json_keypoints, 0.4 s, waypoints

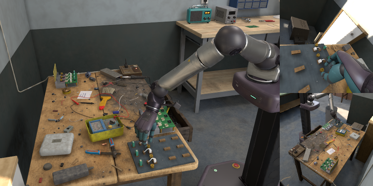R 618 54 39, 0 0 -100, 76 65 0, 11, tips 15 28 124, 15 65 125, 6 43 74, -10 40 66, -21 39 59. Base. Camera 860 867 714, -22 -86 -46, -97 25 -1
{"arm": {"points": [617.8, 53.9, 158.7, 605.7, 43.7, 38.8, 629.5, 64.0, 38.7], "thumb": [14.6, 28.1, 124.1], "index": [15.3, 65.5, 125.2], "middle": [6.4, 43.4, 73.9], "ring": [-9.6, 40.2, 65.7], "little": [-21.4, 38.5, 59.3]}, "base": [0.0, 0.0, 0.000]}

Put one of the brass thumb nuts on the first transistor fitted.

{"arm": {"points": [617.2, 54.7, 144.5, 605.0, 44.5, 24.5, 629.1, 65.0, 24.5], "thumb": [14.7, 27.9, 124.1], "index": [15.0, 65.8, 125.1], "middle": [6.2, 43.6, 73.6], "ring": [-9.7, 40.1, 65.6], "little": [-20.5, 38.5, 59.3]}}
